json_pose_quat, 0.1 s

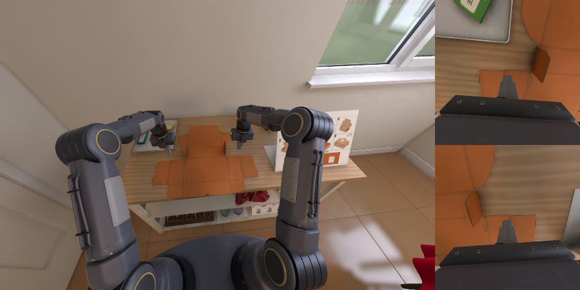R 581 -207 75, 0 4 -100, -4 -100 -4, 0. L 599 182 74, 0 -4 -100, -4 -100 4, 0. Base. Head -8 47. Camera 53 -11 675, 68 -9 -73, -14 -99 0
{"right": {"position": [0.581, -0.207, 0.075], "rotation": [0.018, -1.000, 0.020, 0.001], "gripper": 0.000}, "left": {"position": [0.599, 0.182, 0.074], "rotation": [0.021, 1.000, -0.022, 0.002], "gripper": 0.000}, "base": [0.000, 0.000, 0.000], "head": [-0.138, 0.814]}

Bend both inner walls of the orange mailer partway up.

{"right": {"position": [0.559, -0.247, 0.073], "rotation": [0.018, -1.000, 0.021, 0.002], "gripper": 0.001}, "left": {"position": [0.580, 0.223, 0.072], "rotation": [0.020, 1.000, -0.022, 0.001]}}
